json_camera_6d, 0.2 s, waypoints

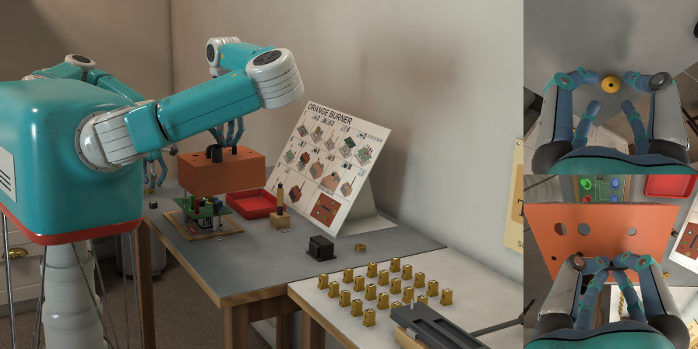R -85 -78 1564, 0 95 30, 96 9 -28, 10, tips 0 -11 122, 13 0 122, 0 12 122, -13 0 122. L -336 24 1948, 0 96 30, 43 27 -86, 45, tips 0 29 123, 29 0 123, 0 -30 123, -29 0 123. Base. Camera 638, 0 -95 -30
{"right": {"position": [-0.085, -0.078, 1.564], "rotation": [0.295, -0.292, 0.910, 0.956, 0.089, -0.281], "gripper": 0.010, "thumb": [0.000, -0.011, 0.122], "index": [0.013, 0.000, 0.122], "middle": [0.000, 0.012, 0.122], "ring": [-0.013, 0.000, 0.122]}, "left": {"position": [-0.336, 0.024, 1.948], "rotation": [0.901, -0.128, 0.414, 0.433, 0.267, -0.861], "gripper": 0.045, "thumb": [0.000, 0.029, 0.123], "index": [0.029, 0.000, 0.123], "middle": [0.000, -0.030, 0.123], "ring": [-0.029, 0.000, 0.123]}, "base": [0.000, 0.000, 0.000]}

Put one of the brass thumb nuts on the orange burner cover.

{"right": {"position": [-0.098, -0.085, 1.582], "rotation": [0.019, -0.303, 0.953, 1.000, 0.006, -0.018], "gripper": 0.000, "thumb": [0.000, 0.009, 0.109], "index": [-0.021, 0.001, 0.092], "middle": [0.000, -0.022, 0.094], "ring": [0.021, 0.001, 0.091]}, "left": {"position": [-0.336, 0.024, 1.948], "rotation": [0.901, -0.128, 0.414, 0.433, 0.267, -0.861], "gripper": 0.046, "thumb": [0.000, 0.029, 0.123], "index": [0.029, 0.000, 0.123], "middle": [0.000, -0.030, 0.123], "ring": [-0.030, 0.000, 0.123]}, "base": [0.000, 0.000, 0.000]}
